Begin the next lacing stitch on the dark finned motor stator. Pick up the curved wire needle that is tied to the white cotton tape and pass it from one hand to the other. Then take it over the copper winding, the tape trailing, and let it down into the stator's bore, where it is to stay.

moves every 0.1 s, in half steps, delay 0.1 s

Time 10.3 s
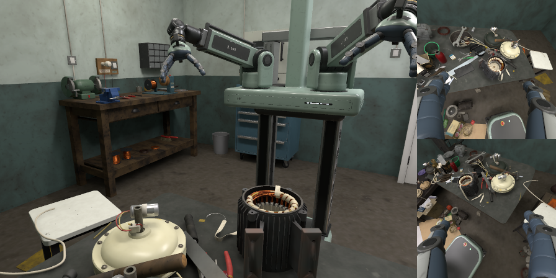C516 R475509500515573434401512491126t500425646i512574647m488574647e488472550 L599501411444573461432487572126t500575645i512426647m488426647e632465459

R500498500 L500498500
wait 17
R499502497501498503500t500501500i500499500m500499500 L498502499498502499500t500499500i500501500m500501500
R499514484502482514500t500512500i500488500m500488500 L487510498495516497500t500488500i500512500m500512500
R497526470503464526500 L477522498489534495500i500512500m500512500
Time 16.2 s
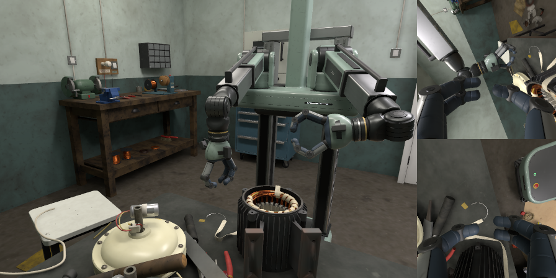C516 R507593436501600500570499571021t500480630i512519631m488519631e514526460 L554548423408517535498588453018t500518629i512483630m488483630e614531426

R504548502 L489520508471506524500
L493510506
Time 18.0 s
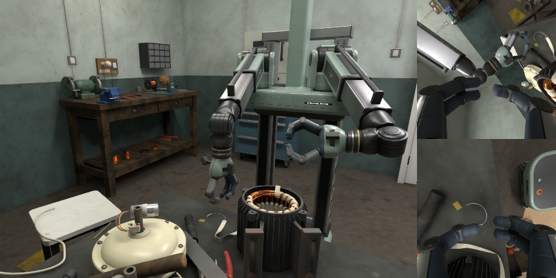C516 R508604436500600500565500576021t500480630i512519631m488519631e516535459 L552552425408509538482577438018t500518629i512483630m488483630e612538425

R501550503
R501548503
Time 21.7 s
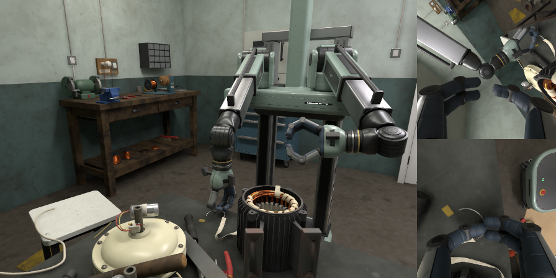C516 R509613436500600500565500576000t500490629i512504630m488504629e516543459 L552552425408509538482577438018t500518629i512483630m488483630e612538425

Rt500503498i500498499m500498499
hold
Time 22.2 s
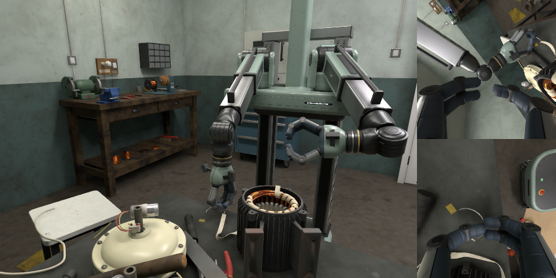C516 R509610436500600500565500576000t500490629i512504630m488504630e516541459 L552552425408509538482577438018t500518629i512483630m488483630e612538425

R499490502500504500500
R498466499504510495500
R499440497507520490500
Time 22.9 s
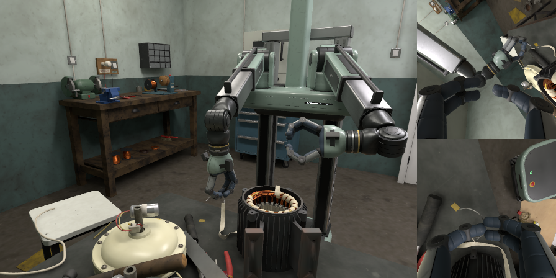C516 R509600436506600504573493568000t500490629i512504630m488504630e512531456 L552552425408509538482577438018t500518629i512483630m488483630e612538425

R526458497507554472500
R527468495507554472500
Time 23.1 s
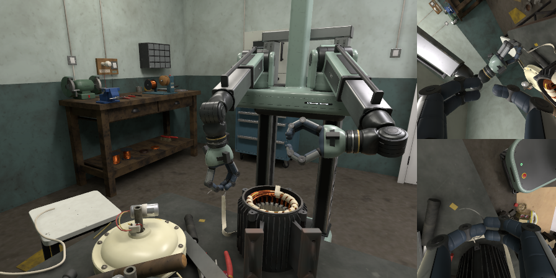C516 R511593436516599504583484554000t500490629i512504630m488504630e509527456 L552552425408509538482577438018t500518629i512483630m488483630e612538425

R527472495507554470500
R528474493507554470500
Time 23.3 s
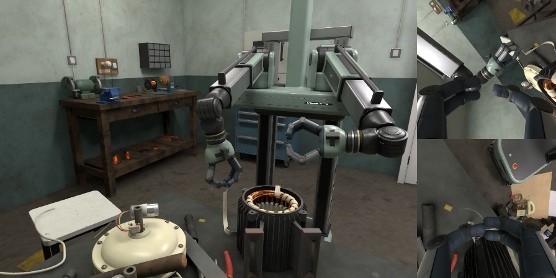C516 R513590435525597503589476540000t500490629i512504630m488504630e507525456 L552552425408509538482577438018t500518629i512483630m488483630e612538425

R528472491508552469500
R527472490510552469500
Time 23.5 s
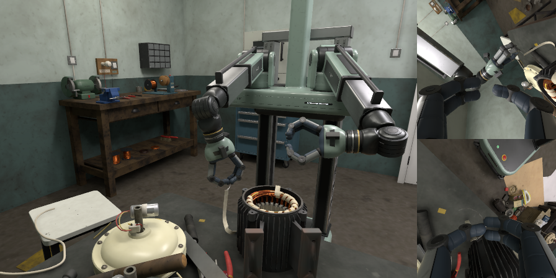C516 R516588435533594501591468525000t500490629i512504630m488504630e505525457 L552552425408509538482577438018t500518629i512483630m488483630e612538425

R525472490512552470500
R522472491513550468500 L497498501
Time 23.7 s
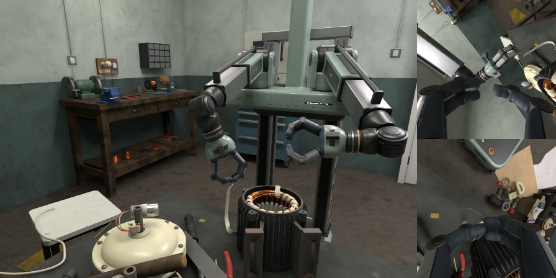C516 R519586434541591497591459510000t500490629i512504630m488504630e503525458 L552552425408509538482577438018t500518629i512483630m488483630e612538425

R523470489514550467500 L492500503
R520468490516548466500 L486502507
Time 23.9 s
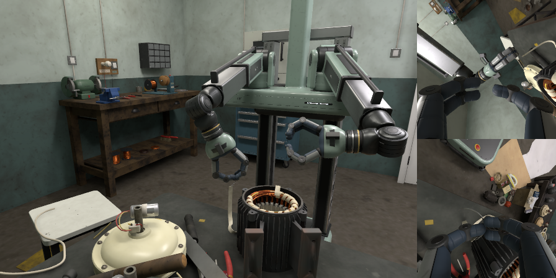C516 R521583433548587494587452495000t500490629i512504630m488504630e501525459 L552552425408509538482577438018t500518629i512483630m488483630e612538425

R519468489516548466500 L481506508
R519466489516546466500 L478508509
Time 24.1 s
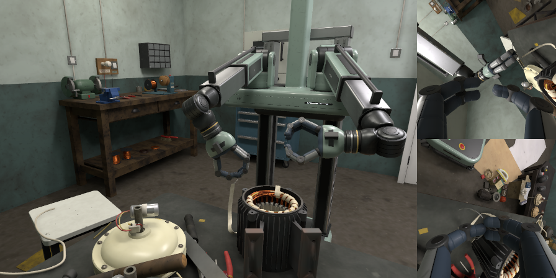C516 R522581432554584491582446484000t500490629i512504630m488504630e499525460 L551552425408509538482577438018t500518629i512483630m488483630e611538425

R517466488519546465500 L475508510
R515464487520544463500 L473508511
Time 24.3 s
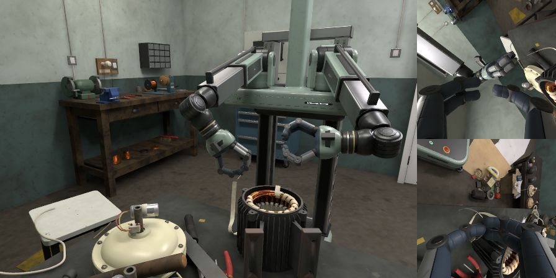C516 R524578431562578486571438467000t500490629i512504630m488504630e498525461 L549553426408509538482577438018t500518629i512483630m488483630e609539426

R510462487521544461500 L472510513
R510460487521542461500 L474510512500498500500
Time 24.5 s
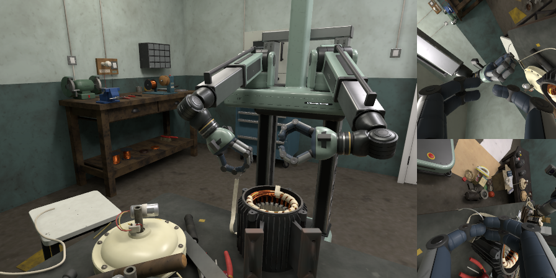C516 R526575429567572482559433455000t500490629i512504630m488504630e496526462 L547554427408509538482577438018t500518629i512483630m488483630e608539427

R508458488523540460500 L477508511
R506458487524538458500 L480506510
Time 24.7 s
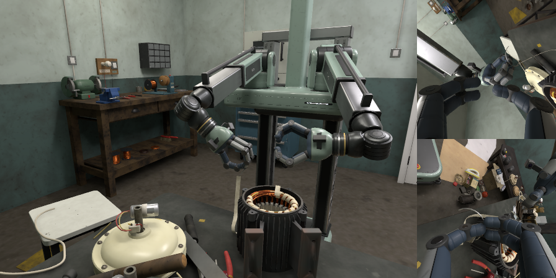C516 R527572428571567479549431446000t500490629i512504630m488504630e494526463 L545555427408509538482577438018t500518629i512483630m488483630e606540427

R502456487524538458500 L481506508
R499454488524536458500 L483506508
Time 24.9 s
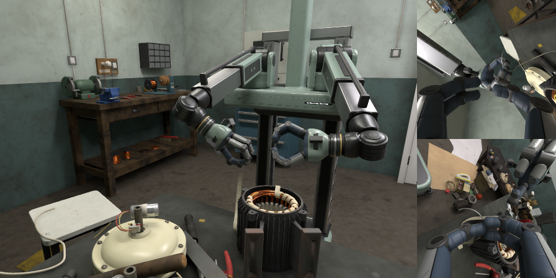C516 R528569427576560475534430437000t500490629i512504630m488504630e492527465 L543556428408509537483577438018t500518629i512483630m488483630e604541428

R498454490524532458500 L486504507
R495458491521528461500 L488502506
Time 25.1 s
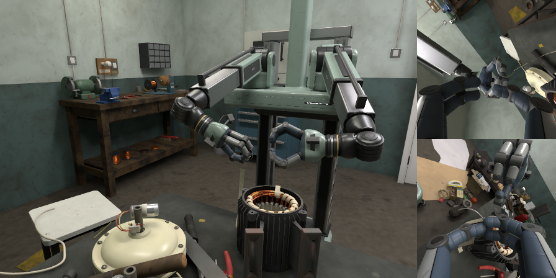C516 R528564426580551469514433427000t500490629i512504630m488504630e491527466 L541557429408509537483577438018t500518629i512483630m488483630e603541429

R496472494515518474500
L496500503
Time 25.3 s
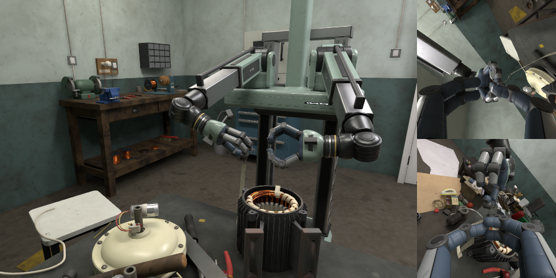C516 R528561425582545466503436423000t500490629i512504630m488504630e489528467 L540557429408509537483577438018t500518629i512483630m488483630e602542429

hold
hold
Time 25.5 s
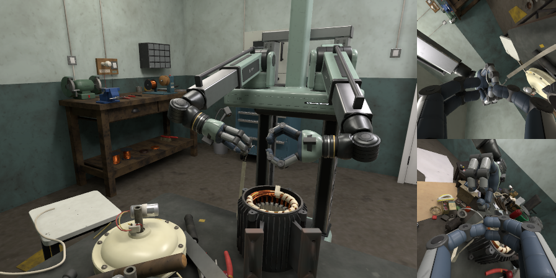C516 R527559424584540463494440420000t500490629i512504630m488504630e489528468 L540557430408509537483577438018t500518629i512483630m488483630e602542429

hold
hold
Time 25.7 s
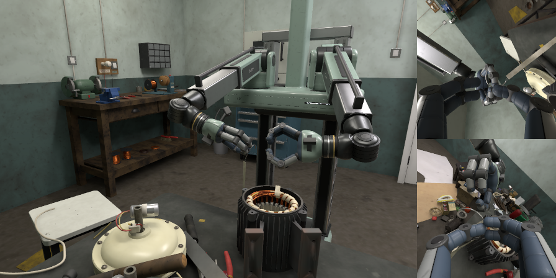C516 R527559424584540463493440420000t500490629i512504630m488504630e489528468 L540557430408509537483577438018t500518629i512483630m488483630e602542430

hold
hold
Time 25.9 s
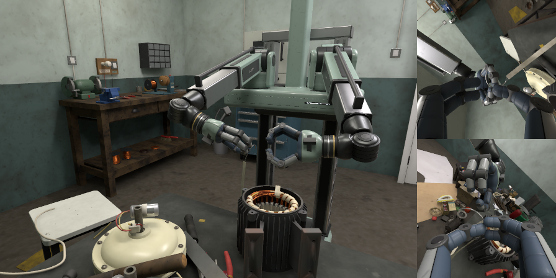C516 R527559424584540463494440420000t500490629i512504630m488504630e489528468 L540557430408509537483577438018t500518629i512483630m488483630e602542430

hold
hold
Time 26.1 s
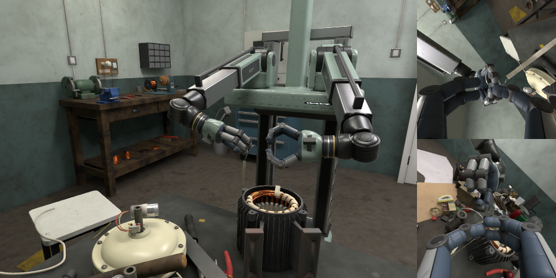C516 R527559424584540463494440420000t500490629i512504630m488504630e489528468 L540557430408509537483577438018t500518629i512483630m488483630e602542430

hold
hold
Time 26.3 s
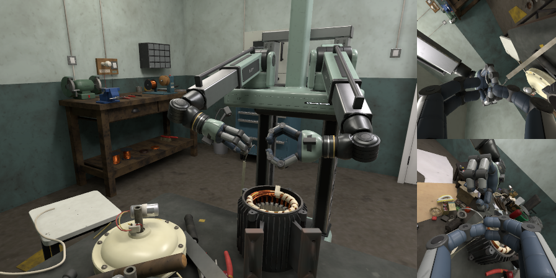C516 R527559424584540463494440420000t500490629i512504630m488504630e489528468 L540557430408509537483577438018t500518629i512483630m488483630e602542430

hold
hold
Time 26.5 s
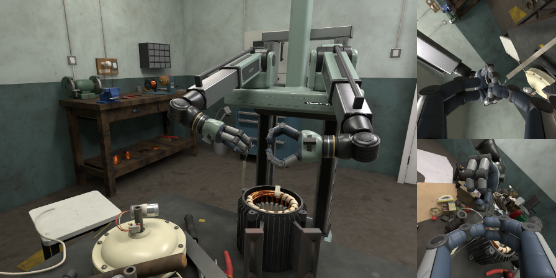C516 R527559424584540463494440420000t500490629i512504630m488504630e489528468 L540557430408509537483577438018t500518629i512483630m488483630e602542430

hold
hold
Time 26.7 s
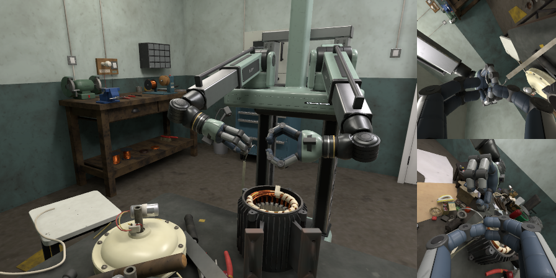C516 R527559424584540463494440420000t500490629i512504630m488504630e489528468 L540557430408509537483577438018t500518629i512483630m488483630e602542430

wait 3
L490500506508496502500
L481500511516492503500
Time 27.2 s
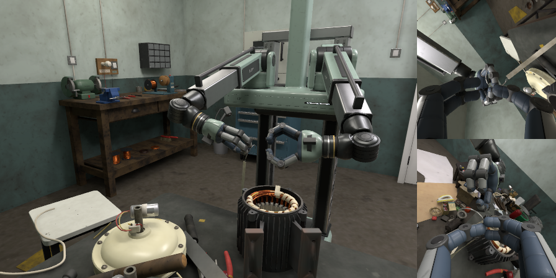C516 R527559424584540463494440420000t500490629i512504630m488504630e489528468 L540557430408509537483577438018t500518629i512483630m488483630e602542430

L473502516522490504500
L470500517522490504500
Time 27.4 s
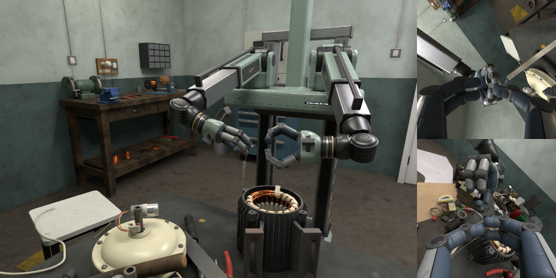C516 R528559424584540463494440420000t500490629i512504630m488504630e489528468 L539557430407508536483578439018t500518629i512483630m488483630e601543431

L471500515517492501500
L474500512
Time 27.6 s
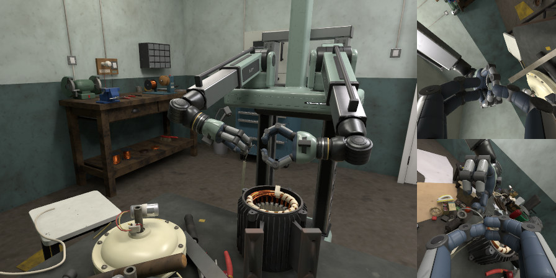C516 R527559424584540463494440420000t500490629i512504630m488504630e489528468 L536557432406504533484582446018t500518629i512483630m488483630e600545433

L478500509504498500500
L481500507
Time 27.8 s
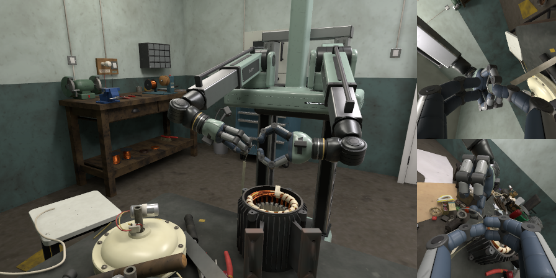C516 R527559424584540463494440420000t500490629i512504630m488504630e489528468 L534557432405502532485584448018t500518629i512483630m488483630e598545435

hold
hold
